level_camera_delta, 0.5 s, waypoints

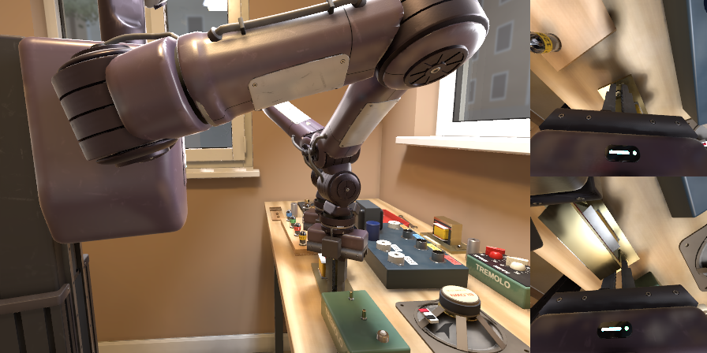R 140 315 552, 0 100 0, 86 0 -52, 9. L 149 315 676, 0 100 0, 86 0 -52, 9. Base. Camera 338, 0 15 99, 100 2 0

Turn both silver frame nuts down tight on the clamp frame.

R500500500500485500515 L500500500501485499515 B500500500
